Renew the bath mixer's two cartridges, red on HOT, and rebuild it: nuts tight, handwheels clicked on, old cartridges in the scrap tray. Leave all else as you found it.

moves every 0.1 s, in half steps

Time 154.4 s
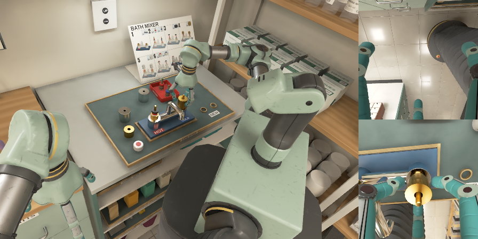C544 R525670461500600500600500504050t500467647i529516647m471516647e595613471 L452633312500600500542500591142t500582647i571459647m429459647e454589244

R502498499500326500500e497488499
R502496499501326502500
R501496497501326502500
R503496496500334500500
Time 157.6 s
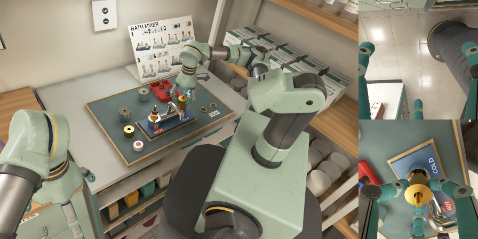C544 R525670461500600500460500408036t500474647i522513647m477514646e595615471 L452633312500600500542500591142t500582647i571459647m429459647e453589244

R501496497500674500500e496502500
R501496497500674500500
R502496499500674500500
R502496499500666500500
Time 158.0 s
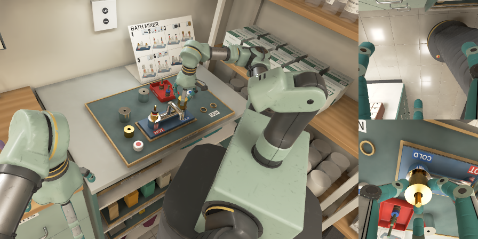C544 R525670461500600500407500462036t500474647i522513647m477514646e595615471 L452633312500600500542500591142t500582647i571459647m429459647e453589244

R502496499500626500500
Rt500518493i479489490m519484490
hold
hold
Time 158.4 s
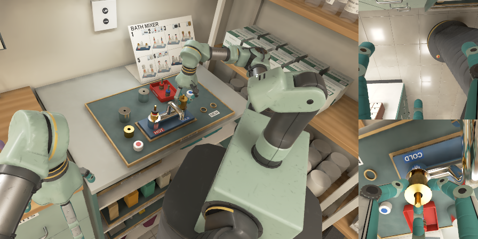C544 R525670461500600500401500516036t500474647i522513647m477513646e595616471 L452633312500600500542500591142t500582647i571459647m429459647e453589243

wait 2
Rt500514495i484492493m515488493
R502496499500498500500t500505498i494497498m505496498
Rt500499500i501500500m499500500
R502496499500490500500t500498500i502501500m498501500
R502498499500454500500t500497500i502501500m497501500
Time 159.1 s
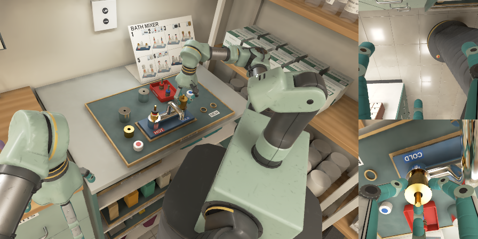C544 R525670461500600500401500515040t500472647i524514647m476514647e595616471 L452633312500600500542500591142t500582647i571459647m429459647e453589243

R502498499500408500500t500496500i503502500m497502500
R501498497500370500500t500495500i505503500m496502500
R501498497500348500500i504502500e496490500 Le500500504
R501496497500338500500i502501500
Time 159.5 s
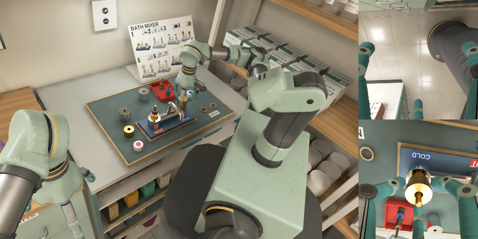C544 R525670461500600500407500463049t500467647i528516647m472516647e594616471 L452633312500600500542500591142t500582647i571459647m429459647e453589243

R501496497500336500500
R502496499501334502500
R502498499501334502500
R502498499501334502500
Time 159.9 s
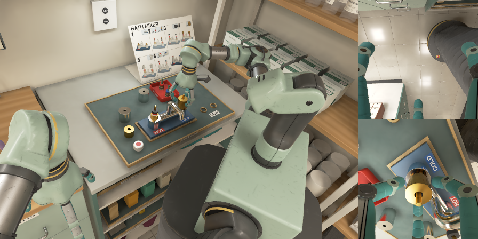C544 R525670461500600500466500406051t500466647i529517647m471516647e595615471 L452633312500600500542500591142t500582647i571459647m429459647e454589244

R501498497500334500500
R501496497502334499500
R501496497502334499500
R503496496500334500500e497490499
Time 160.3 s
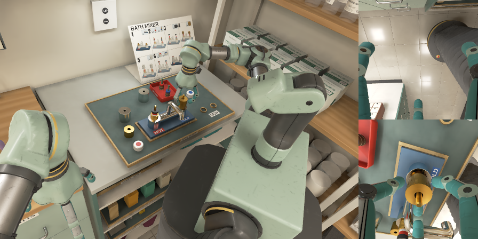C544 R525670461500600500539500408051t500466647i529517647m471516647e594614471 L452633312500600500542500591142t500582647i571459647m429459647e454589243

R503498496500334500500 Le496506505
R501498497500334500500
R502498499500334500500
R502498499500334500500
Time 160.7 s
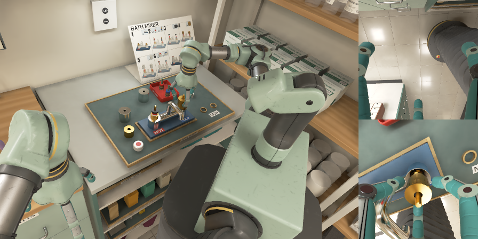C544 R525670461500600500598500479051t500466647i529517647m471516647e594613471 L452633312500600500542500591142t500582647i571459647m429459647e453590244

R502496499500334500500
R502496499500334500500
R501496497500334500500e497488499
R501498497500334500500
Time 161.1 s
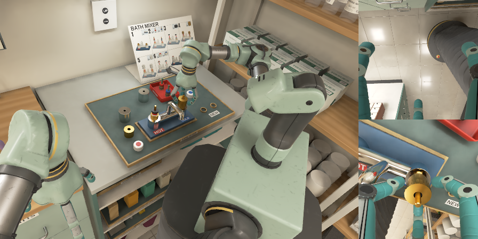C544 R525670461500600500580500560051t500466647i529517647m471516647e594613471 L452633312500600500542500591142t500582647i571459647m429459647e453590244

R501496497500340500500
R502498499500380500500
hold
hold
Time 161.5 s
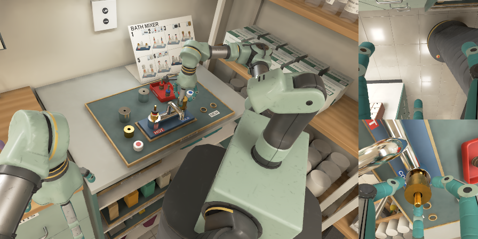C544 R525670461500600500524500597051t500466647i529517647m471516647e594611471 L452633312500600500542500591142t500582647i571459647m429459647e453590244

hold
R503496496500496500500
hold
hold
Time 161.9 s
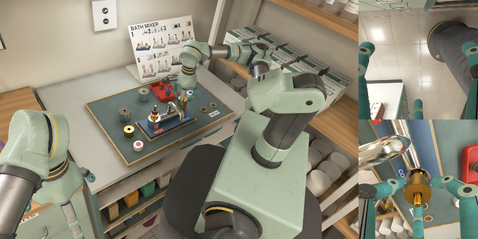C544 R525670461500600500519500598051t500466647i529517647m471516647e595611471 L452633312500600500542500591142t500582647i571459647m429459647e453590244

R501498497500502500500t500506500i495497500m504498500
Rt500513500i489494500m511494500
Rt500507500i494497500m506497500
R502496499500510500500t500511496i486492494m514492495
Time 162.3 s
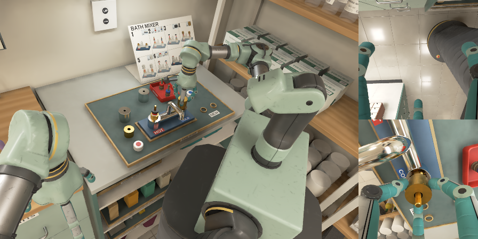C544 R525670461500600500520500598039t500473648i524514648m476514648e594611471 L452633312500600500542500591142t500582647i571459647m429459647e453590244

R502498499500548500500t500524487i470482480m530483481
R502498499500594500500t500537476i458475463m542475463
R502496499501632502500t500538475i456476461m543474461
R502494499501654502500i457476462m542474462
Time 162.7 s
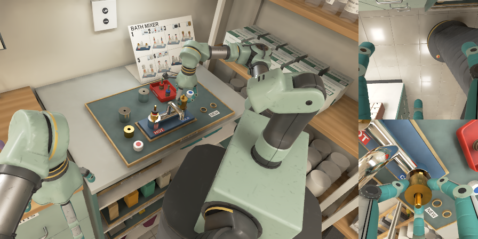C544 R525670461500600500560500580034t500475646i522512646m478514646e594612471 L452633312500600500542500591142t500582647i571459647m429459647e453590244

R502494499501664502500t500536476m541474463
R502494499500668500500m541473463
R502494499500668500500e493498499
R502494499500668500500
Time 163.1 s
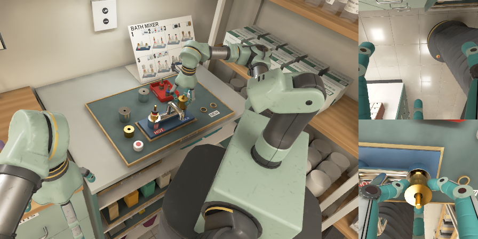C544 R525671461500600500598500519034t500475646i522512646m478514646e595613471 L452633312500600500542500591142t500582647i571459647m429459647e453590244

R502494499500668500500
R501494497500668500500
R501494497500668500500
R501494497500664500500
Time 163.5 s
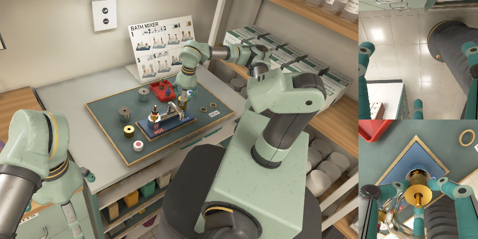C544 R525671461500600500571500430034t500475646i522512646m478514646e595614471 L452633312500600500542500591142t500582647i571459647m429459647e453590244

R501494497500638500500
R501494497502608499500
R501494497502580499500
R501494497502566499500i457477462m541472462
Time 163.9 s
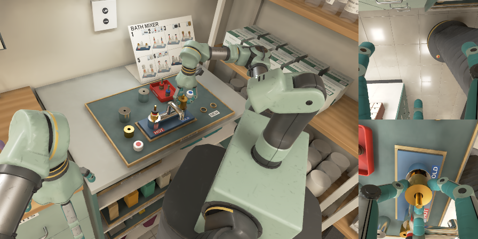C544 R525671461500600500521500402034t500476645i522512646m479514646e594614471 L452633312500600500542500591142t500582647i571459647m429459647e453590244

R501494497500560500500
R501494497500558500500
R501494497501558502500
R501494497501560502500t500535477m540471462
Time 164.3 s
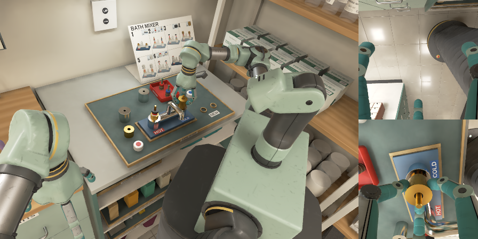C544 R525671461500600500491500400034t500476645i523511646m479515646e594615471 L452633312500600500542500591142t500582647i571459647m429459647e453590244

R501494497500560500500
R501494497500558500500i455479462m539470463
R503494496500548500500
R503494496500538500500e496494500
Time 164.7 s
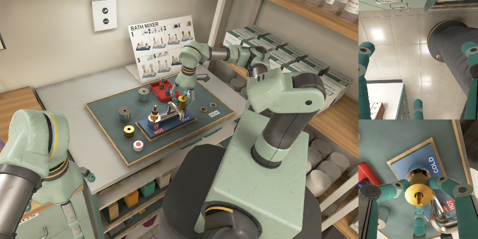C544 R525671461500600500465500406034t500475645i524510646m480515645e594615471 L452633312500600500542500591142t500582647i571459647m429459647e453590244

R503494496500528500500i454481462m538470464
R503494496500524500500
R503494496500522500500i452483462m536468464
R501496497500500500500
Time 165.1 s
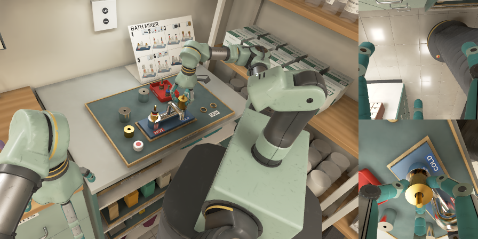C544 R525671461500600500455500411034t500476645i525508646m481516645e595615471 L452633312500600500542500591142t500582647i571459647m429459647e453589244

hold
Ri451485462m535466464
hold
hold
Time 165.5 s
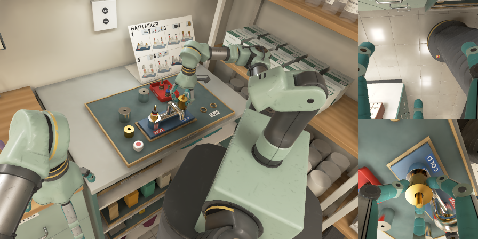C544 R525671461500600499459500409034t500476645i524509646m480515645e594615471 L452633312500600500542500591142t500582647i571459647m429459647e453589244

R501496497t501534479i452484462m537469464
Rt500518492i475489487m521484488
R501496497500500500500t500499500i500500501m501500500
Rt500498500i501501500m499501500
R503492496t500498500i501502500m497501500
R503472496503498501500t500498500i502502500m497501500
R500444496503494501500t500491500i506507500m491504500
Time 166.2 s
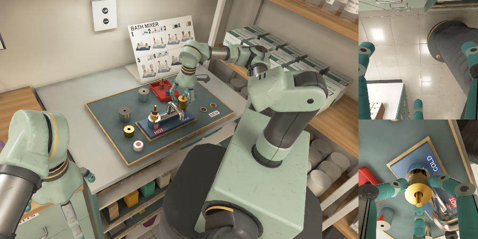C544 R525670461500600499459499409041t500472646i527510646m478516646e594614471 L452633312500600500542500591142t500582647i571459647m429459647e453589244

R487410489503478501500t500486500i508509500m489504500
R466390476500454500500t500490501
R426396449500414500500i503505500m494501501
R388416425500376500500
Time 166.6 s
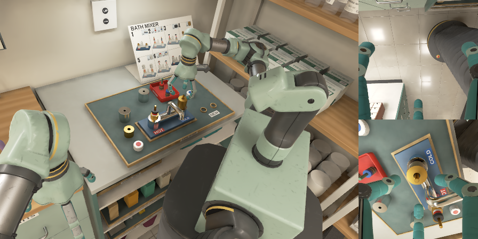C544 R521656459500600500476500403063t500460647i535519647m467520646e589610472 L452633312500600500542500591142t500582647i571459647m429459647e453589244

R358448405502350499500
R342476396502336499500e312450483
R337506392502330499500
R340532392500328500500
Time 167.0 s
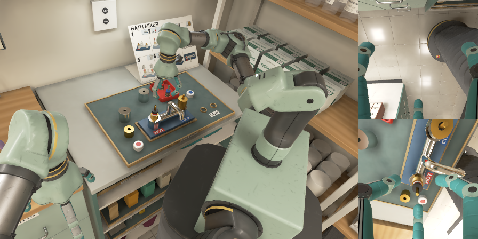C544 R498651445500600500553500415064t500460647i534520647m465520647e563603471 L452633312500600500542500591142t500582647i571459647m429459647e453590244

R350564398500332500500
R362594408498340501500
R387626423498362501500
R412644441498388501500
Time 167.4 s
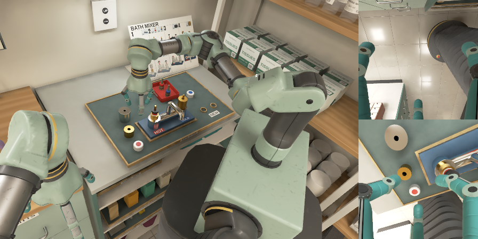C544 R479660432501600501597499474064t500460647i534520647m465520647e538604463 L452633312500600500542500591142t500582647i571459647m429459647e453589244

R445636462499424503500
R470612480499452503500
R491572491
hold
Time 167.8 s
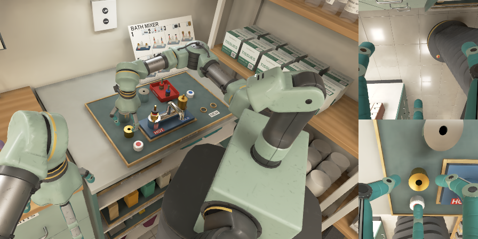C544 R469681425501600500599499517064t500460647i534520647m465520647e530613460 L452633312500600500542500591142t500582647i571459647m429459647e453590243

R503514501501496502500
hold
hold
hold
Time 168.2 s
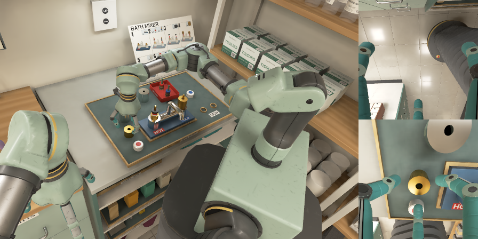C544 R469683425500600501598500519064t500460647i534520647m465520647e530615460 L452633312500600500542500591142t500582647i571459647m429459647e453589243

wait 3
R503498501
hold
hold
R504514500t500505500i496498500m505497500
R506530499497500499500
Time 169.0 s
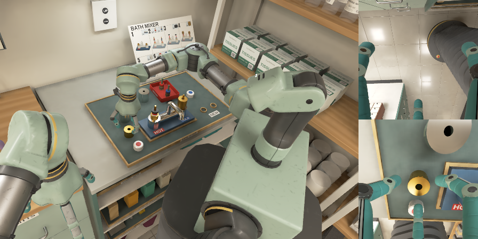C544 R469684426500600501598500518060t500462647i533519647m467519647e530615460 L452633312500600500542500591142t500582647i571459647m429459647e453590243

R508540498t500505500i496497500m505497500
R506540499t500505500i496497500m505497500
R504528500t500505500i496497500m505497500
Rt500505500i496498500m505497500
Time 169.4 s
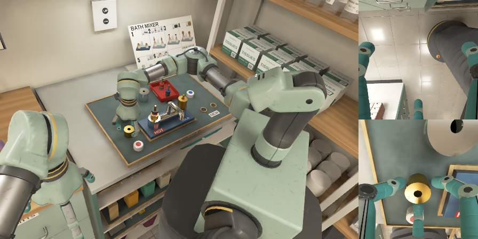C544 R470689426500600499598500518047t500468647i528516647m473515647e531619460 L452633312500600500542500591142t500582647i571459647m429459647e453590243

Rt500506500i496498500m505497500
Rt500505500i496498500m505497500
Rt500505500i496498500m501500500
Rt500500499i496498500
Rt500500499i498499500
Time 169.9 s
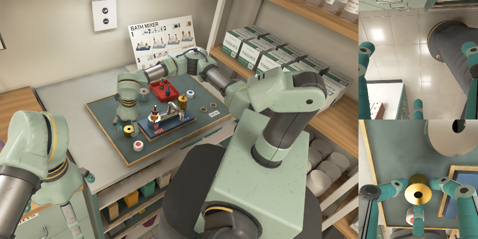C544 R470690426500600499598500518040t500472647i524514647m475515647e531619460 L452633312500600500542500591142t500582647i571459647m429459647e453589243

Rt500507497i493496497m510493496
Rt500513496i487492494m516490493
R503494498500494500500i488493495m515491494
R504470500501456502500t500513496i486492494m516491493
R508438502501414502500m515490493
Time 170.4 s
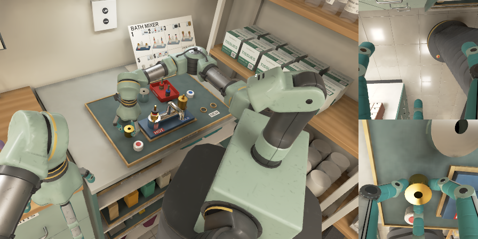C544 R470689425501600499598500522037t500474646i523513646m478514647e531619460 L452633312500600500542500591142t500582647i571459647m429459647e453590243

R517394509501374502500
R529356516500352500500t500514495i484490493m517489492
R549338523500342500500t500515494i482489492m519488491
R568332531500340500500t500517493i480488490m521487489
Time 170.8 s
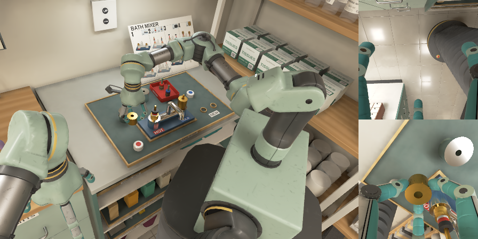C544 R474669428500600500553500584036t500474647i523513646m478513646e534604461 L452633312500600500542500591142t500582647i571459647m429459647e453589243

R589348540500342500500
R605368549500342500500
R606418551500340500500
R594482546499334498500
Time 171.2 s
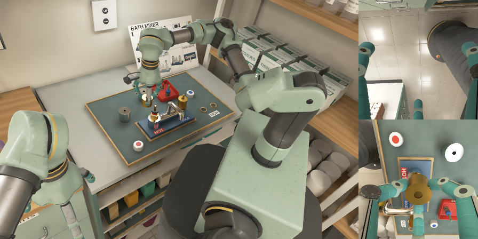C544 R488651435499600500475500597036t500474647i523513646m478513646e550590465 L452633312500600500542500591142t500582647i571459647m429459647e453590243

R570538532499344498500e564508520
R540568519499366498500
R520566507500404500500
R507544501500442500500
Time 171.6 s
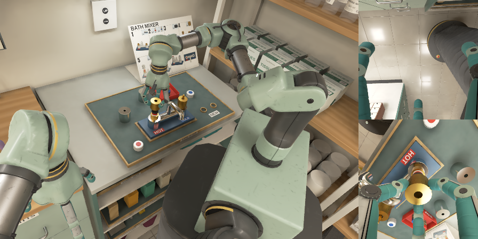C544 R495659438500600499420501560036t500474647i523513646m478513646e559592468 L452633312500600500542500591142t500582647i571459647m429459647e453589244

hold
R503506498
hold
hold
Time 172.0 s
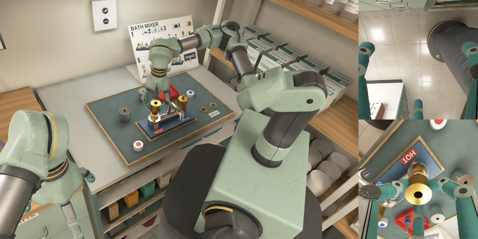C544 R495661438500600499416500554036t500474647i523513646m478513646e559593468 L452633312500600500542500591142t500582647i571459647m429459647e453589243

hold
R502496499
hold
hold
hold
R501496497
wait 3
Rm520486490
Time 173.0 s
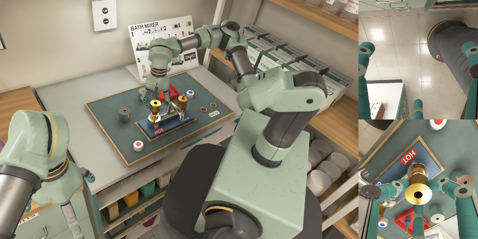C544 R495661438500600499416500554036t500474647i523513646m478513646e559593468 L452633312500600500542500591142t500582647i571459647m429459647e453589243

hold
R503498498
R505500497503500501500
R505504497
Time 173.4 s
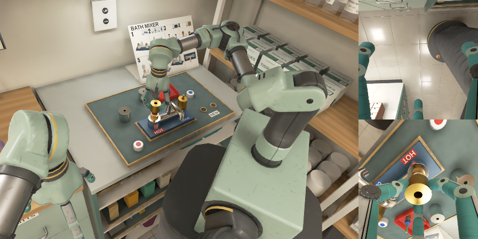C544 R495661438500600500416500554036t500474647i523513646m478513647e559593468 L452633312500600500542500591142t500582647i571459647m429459647e453589243

R503506498
R503510498500500500500
R502510499i481487490
R503512501
